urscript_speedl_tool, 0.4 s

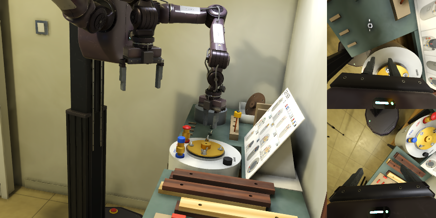R -54 272 1044, 0 100 -1, 88 1 48, 110. L 236 515 1384, 0 100 0, 76 -1 -65, 37. Base. Camera 1430, 2 31 95, 100 -6 0

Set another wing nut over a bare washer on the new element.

speedl(in_tool([0.001, 0.001, 0.000, 0.00, 0.00, 0.00]), a=5) # right
rq_move(0) # right
speedl(in_tool([0.162, -0.079, 0.025, 0.00, 0.00, -0.67]), a=5) # left
rq_move(168) # left
set_base([0.000, 0.000, 0.000])
